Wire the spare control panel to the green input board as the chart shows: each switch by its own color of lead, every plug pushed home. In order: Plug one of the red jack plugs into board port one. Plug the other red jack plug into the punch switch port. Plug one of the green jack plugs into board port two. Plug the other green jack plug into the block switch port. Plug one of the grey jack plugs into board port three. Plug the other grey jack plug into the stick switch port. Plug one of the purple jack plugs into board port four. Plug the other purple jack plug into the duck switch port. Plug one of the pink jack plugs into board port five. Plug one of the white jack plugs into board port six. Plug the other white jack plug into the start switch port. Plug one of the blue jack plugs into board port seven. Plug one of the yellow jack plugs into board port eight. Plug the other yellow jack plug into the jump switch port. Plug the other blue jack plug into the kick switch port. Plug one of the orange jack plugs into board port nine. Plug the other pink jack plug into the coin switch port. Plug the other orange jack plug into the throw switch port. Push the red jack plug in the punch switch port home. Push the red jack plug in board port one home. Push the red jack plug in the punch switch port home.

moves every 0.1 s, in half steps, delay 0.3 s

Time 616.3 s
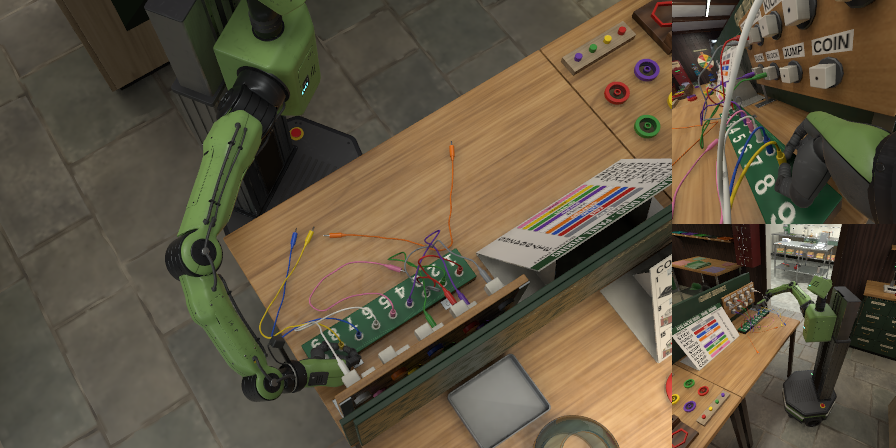C569 R478914341526571565594497465001t516535606i519556608m506545563r490543556e409853373

hold
R500506500t501516490i503485490
R500502498t500506497i501494497
R493492488t500499500i500501500
R482480477498500500500t500498500i500502500
R464468466t500495501i499504500
R446464463t501495501i499507500m500499504r500498504
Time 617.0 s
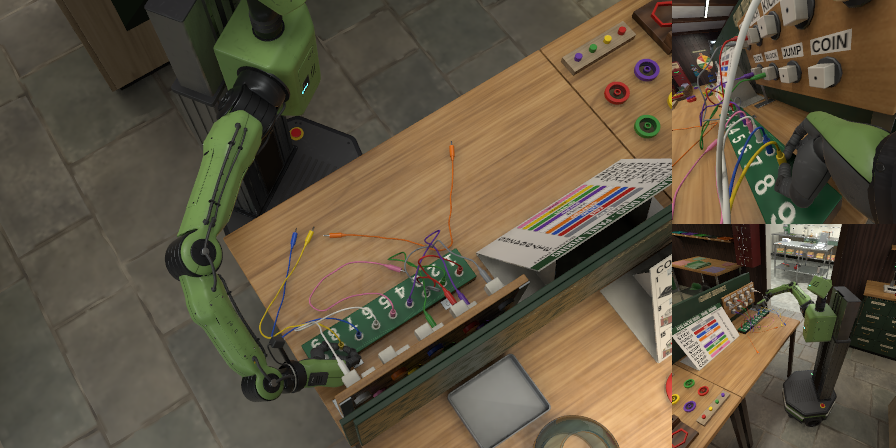C569 R478914341527571565593498464001t516535606i519556608m506545563r490543556e409853373

R425464463t501497500m500499506r500499505
R412466468502498500500m500500506r500499505
R407468486506494500500m500500506r500499505
R406470510512488497500m500500505r500499505
R410474532518480495500m500500504
